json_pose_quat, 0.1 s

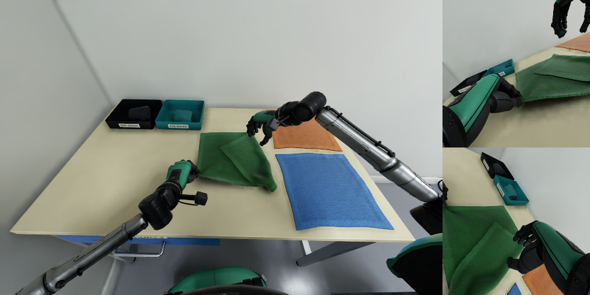R 520 -203 928, 5 4 -100, 88 47 6, 40, tips 15 19 124, 21 75 125, 4 74 125, -13 75 122, -27 78 109. L 448 29 842, 38 -33 -87, -91 4 -41, 0, tips 15 -46 125, 23 -54 127, 2 -49 126, -12 -47 121, -28 -49 109. Base. Head -8 42. Camera 122 -12 1330, 67 -10 -73, -14 -99 1
{"right": {"position": [0.520, -0.203, 0.928], "rotation": [0.010, 0.515, 0.857, 0.031], "gripper": 0.040, "thumb": [0.015, 0.019, 0.124], "index": [0.021, 0.075, 0.125], "middle": [0.004, 0.074, 0.125], "ring": [-0.013, 0.075, 0.122], "little": [-0.027, 0.078, 0.109]}, "left": {"position": [0.448, 0.029, 0.842], "rotation": [0.034, -0.643, 0.721, -0.256], "gripper": 0.000, "thumb": [0.015, -0.046, 0.125], "index": [0.023, -0.054, 0.127], "middle": [0.002, -0.049, 0.126], "ring": [-0.012, -0.047, 0.121], "little": [-0.028, -0.049, 0.109]}, "base": [0.000, 0.000, 0.000], "head": [-0.138, 0.732]}

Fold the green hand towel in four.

{"right": {"position": [0.542, -0.175, 0.929], "rotation": [0.007, 0.466, 0.885, 0.022]}, "left": {"position": [0.443, 0.030, 0.841], "rotation": [0.041, -0.642, 0.722, -0.255], "thumb": [0.021, -0.088, 0.099], "index": [0.018, -0.026, 0.112], "middle": [0.006, -0.035, 0.118], "little": [-0.028, -0.048, 0.109]}}
